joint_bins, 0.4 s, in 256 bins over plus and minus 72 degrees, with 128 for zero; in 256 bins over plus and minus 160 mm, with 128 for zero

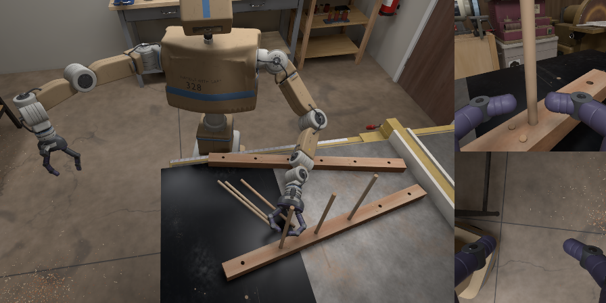R joints 95 37 5 2 -85 -80 120, 525 -481 145, 24 17 -96, 32 -94 -9, 65, tips 0 -41 146, 0 41 147. L joints 40 40 -49 73 8 -6 144, 675 333 90, 97 -21 -9, -21 -98 0, 24, tips 0 21 130, 0 -20 130. Torso joints 492. Base. Camera 1113 210 987, -66 -9 -75, -11 99 -2

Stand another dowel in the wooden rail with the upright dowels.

128 128 128 128 128 128 128 133 128 128 128 128 128 128 126 132 129 135 128 125 129 46 128 128 128 128 128 128 128 128 128 128
